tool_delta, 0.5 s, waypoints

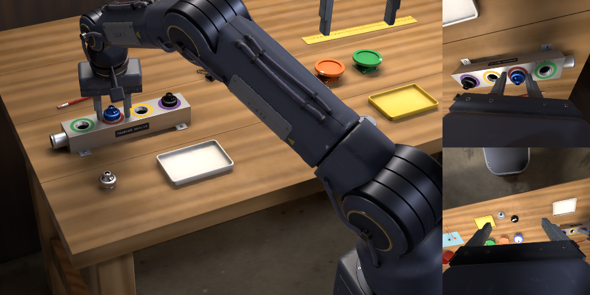R 240 586 1100, 0 100 0, -94 0 -33, 110. L -190 820 1160, -4 97 25, -99 0 -17, 41. Camera 876, 1 61 79, 100 -2 0

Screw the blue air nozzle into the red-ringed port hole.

R500500500500500500500 L499499500471500391500
